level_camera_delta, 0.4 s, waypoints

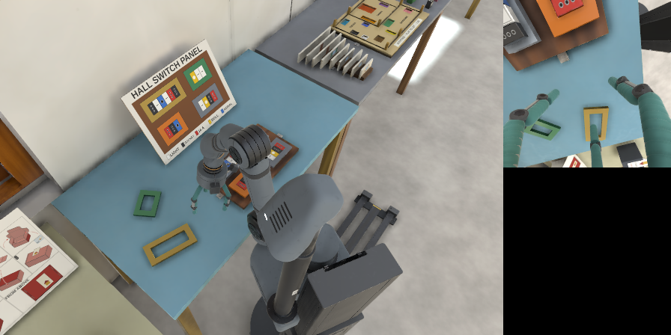R -145 1184 659, -14 98 -14, 95 10 -30, 111. Base. Camera 2219, 1 82 57, 100 -1 0

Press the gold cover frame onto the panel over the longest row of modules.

R375504391500517501500 B500500500
